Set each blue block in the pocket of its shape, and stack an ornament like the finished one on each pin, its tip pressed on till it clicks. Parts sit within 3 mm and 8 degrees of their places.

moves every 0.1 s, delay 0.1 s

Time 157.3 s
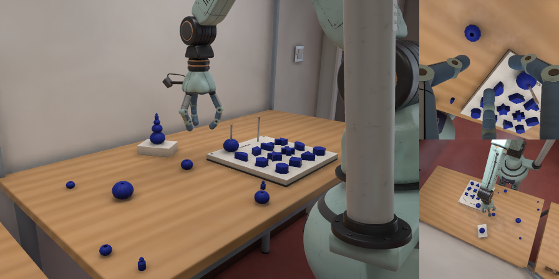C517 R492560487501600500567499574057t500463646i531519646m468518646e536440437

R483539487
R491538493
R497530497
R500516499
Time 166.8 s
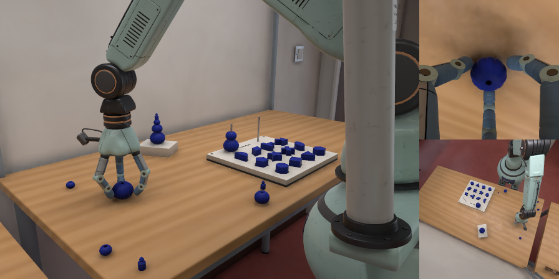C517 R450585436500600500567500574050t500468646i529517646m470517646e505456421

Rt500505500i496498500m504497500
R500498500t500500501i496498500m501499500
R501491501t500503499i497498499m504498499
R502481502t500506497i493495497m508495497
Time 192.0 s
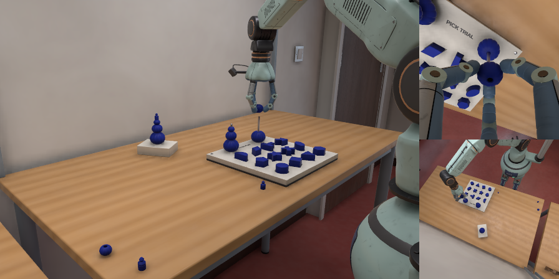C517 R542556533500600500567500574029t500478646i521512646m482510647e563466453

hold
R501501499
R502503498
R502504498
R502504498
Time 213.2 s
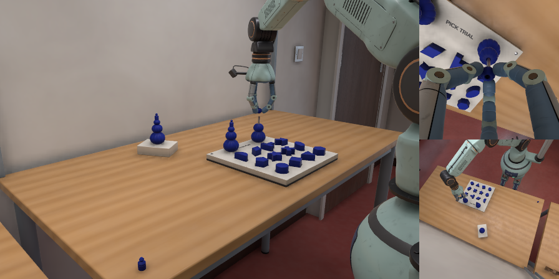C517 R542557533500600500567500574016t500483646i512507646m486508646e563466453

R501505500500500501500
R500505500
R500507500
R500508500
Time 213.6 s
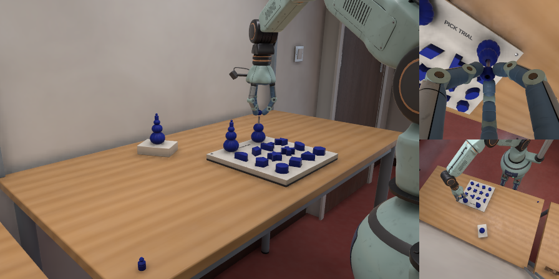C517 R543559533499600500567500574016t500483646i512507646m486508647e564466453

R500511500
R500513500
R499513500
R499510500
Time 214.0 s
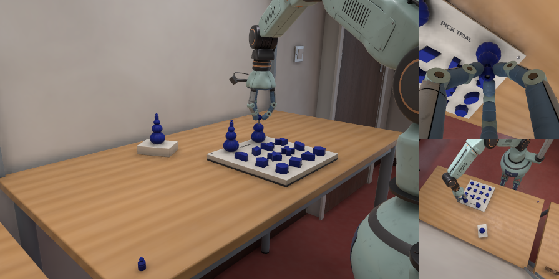C517 R543564533499600500567501574016t500483646i512507646m486508647e563468454

R500506500i491494495m510493495
hold
hold
hold
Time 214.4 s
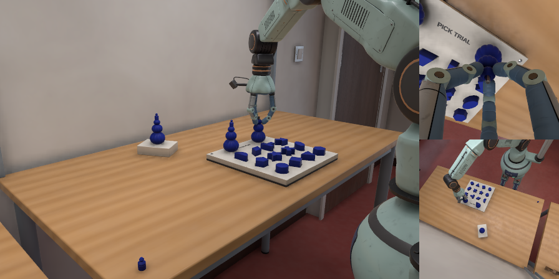C517 R543567533499600500567501574016t500483646i512507646m486508647e563469455

Rt500504498i495497497m505497497
R499499500t500501500i499500500m501500500
Rt500498500i502501500m498501500
Rt500496500i504502500m497502500
Rt500492500i509505500m493504500
R500498500t500494500m493504499
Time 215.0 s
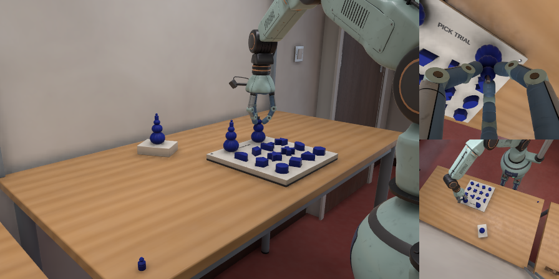C517 R542566533499600500567500574021t500481646i514508646m483510647e563469455

R501487500m496502499
R499475497i502501500m499501500
R493473483t500500501
R486475466
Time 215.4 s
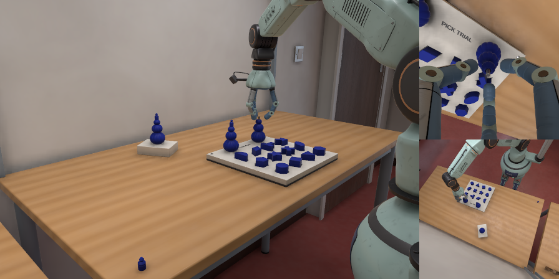C517 R542561532499600500567500574035t500475646i522513647m478513646e563466453

R482482455
R479488450
R478493449
R478495449
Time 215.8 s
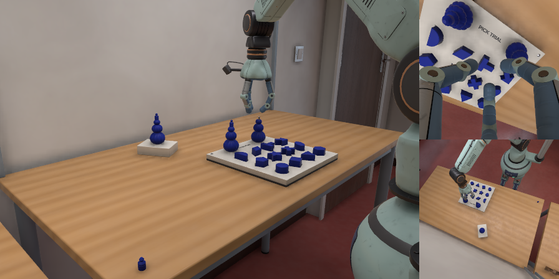C517 R535553515499600501567500574035t500475647i522513647m478513647e561451440

R478497448
R478497448
R479497449
R479498449
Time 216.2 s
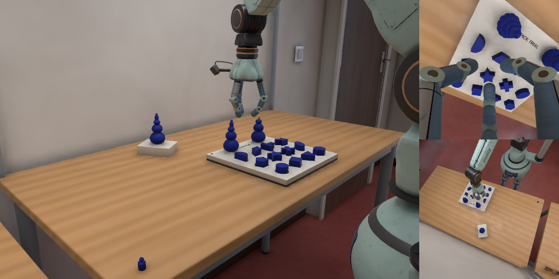C517 R525551492499600501567500574034t500475647i522513647m478513647e559441426

R478499448
R478499449
R478499449
R478499449499500500500
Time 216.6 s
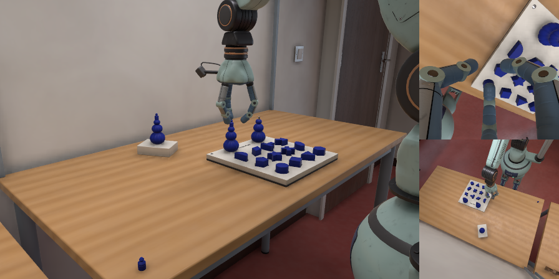C517 R516550470499600501567500574034t500475647i522513647m478513647e558434414

R479500449
R479501449
R478501449499500500500
R478501449
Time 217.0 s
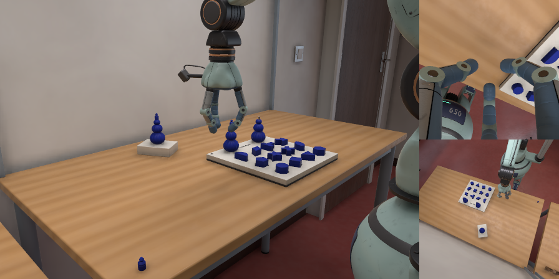C517 R506550447500600501567500574034t500475647i522513647m478513647e558431405

R478502450
R478503449
R478505449
R478506449
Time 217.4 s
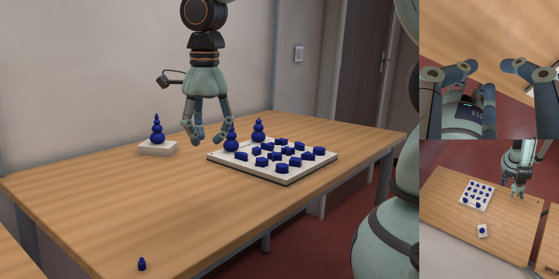C517 R497551425500600501567499574034t500475647i522513647m478513647e556430398

R478508450
R478509450499500500500
R478512450
R478515450
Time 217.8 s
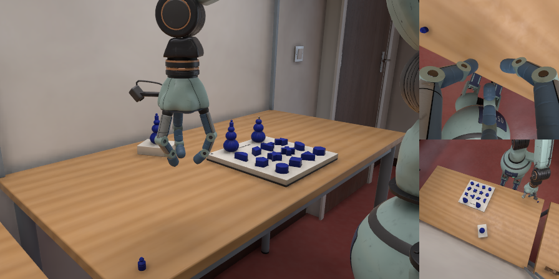C517 R487554403500600501567499574034t500475647i522513647m478513647e549431392

R478519452
R480524454
R482531459
R485537467
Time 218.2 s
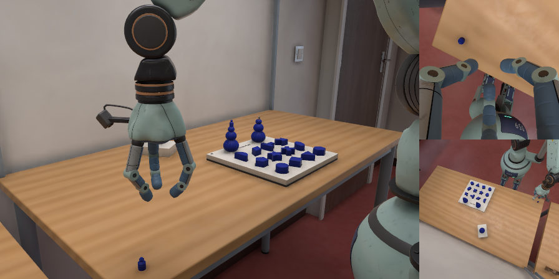C517 R478562382501600501567499574034t500475647i522513647m478513647e538437386

R489537479
R495532490
R498518497
R500506500
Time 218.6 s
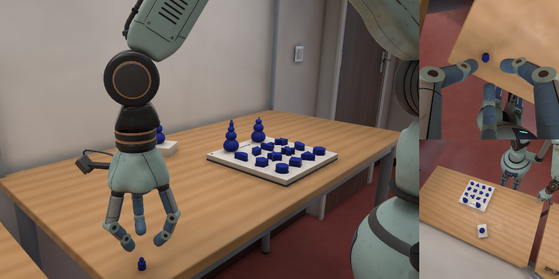C517 R474578372501600500567499574034t500475647i522513647m478513647e526446381

hold
R500500500
R499501500t500506500i496498500m504497500
R499505499
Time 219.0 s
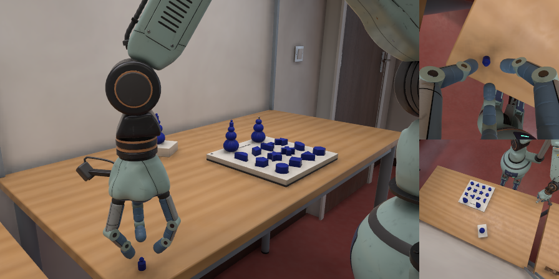C517 R474579372500600500567500574034t500475647i522513647m478513647e525446381

R499509498t500506500i496497500m505497500
R499513498t500506500i496497500m505497500
R500515498t500506500i496497500m505497500
R500513499t500506500i495498500m505497500
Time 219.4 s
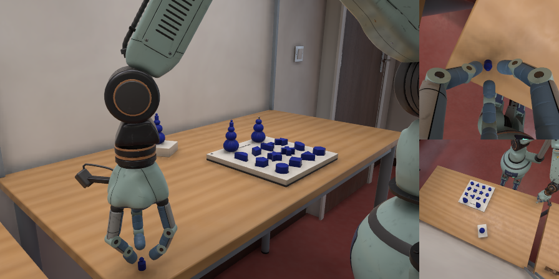C517 R473583371500600500567500574022t500482647i518510647m483510647e523449380

R500509500t500506500i495498500m505497500
R500505500t500506500i495498500m505497500
Rt500506500i495497500m505497500
Rt500503498i496498498m504497498
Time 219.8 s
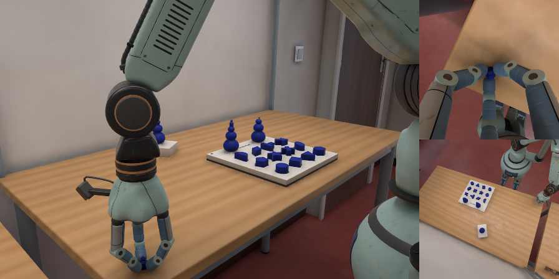C517 R473587371500600500567500574010t500489647i513508647m488507647e521451380

Rt500507495i491494494m510494493
R500499500t500510493i486492491m514492490
R500491501t500511494i486492491m514492491
R501480503m514493492
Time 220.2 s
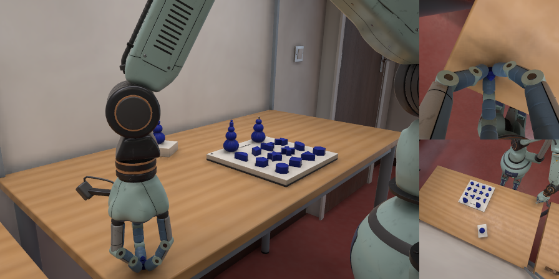C517 R473587371500600500567500574007t500490646i512507647m489506646e521451380

R505468509t500510495
R508460518
R512461529
R517467537
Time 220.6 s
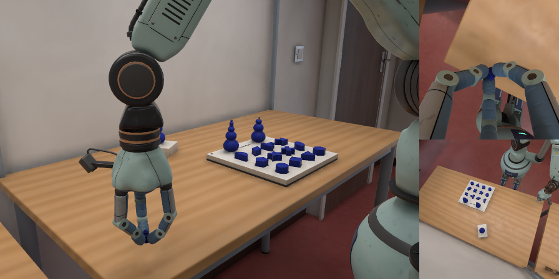C517 R475574375499600500567500574007t500491646i512507646m489506646e529443383

R518473543
R520478546
R521483548
R520487549
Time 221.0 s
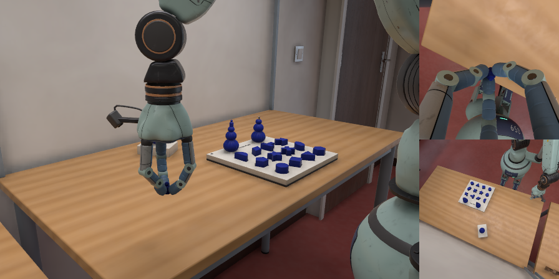C517 R483562393500600499567501574007t500491646i512507646m489506646e542435390

R521490550
R521491549
R521493550
R521495551
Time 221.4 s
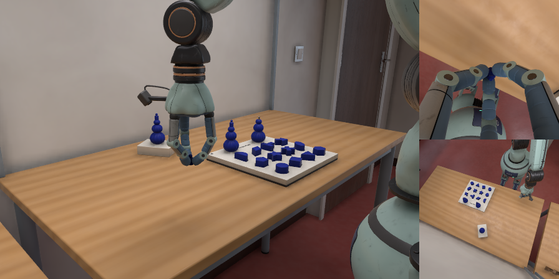C517 R491557411500600499567501574007t500491646i512507646m489506646e551431396

R521496551
R521497551
R521499551
R521500552
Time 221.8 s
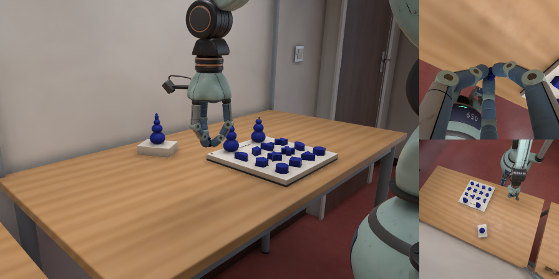C517 R501554436500600499567501574007t500491646i512507646m489506646e555431403

R521500551
R521500550
R521500551i486493492m514494492
R521500551
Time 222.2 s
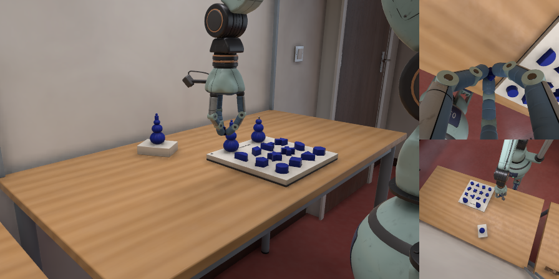C517 R511554458500600499567501574007t500491646i512507646m489506646e556434411

R521501552
R522501551
R522501551
R521501550
